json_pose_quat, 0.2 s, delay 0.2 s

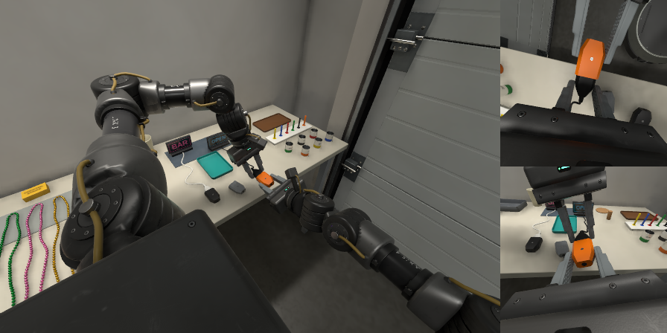R 430 408 890, 9 94 -32, 96 0 28, 39. L 430 474 891, 25 -24 -94, -97 0 -25, 34. Camera 101 68 1370, 45 60 -66, 80 -60 0
{"right": {"position": [0.430, 0.408, 0.890], "rotation": [0.323, -0.513, -0.630, -0.485], "gripper": 0.039}, "left": {"position": [0.430, 0.474, 0.891], "rotation": [0.005, -0.686, 0.706, -0.176], "gripper": 0.034}}

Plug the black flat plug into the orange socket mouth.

{"right": {"position": [0.430, 0.411, 0.891], "rotation": [0.324, -0.513, -0.629, -0.486], "gripper": 0.029}, "left": {"position": [0.429, 0.467, 0.893], "rotation": [0.001, -0.684, 0.707, -0.179], "gripper": 0.024}}
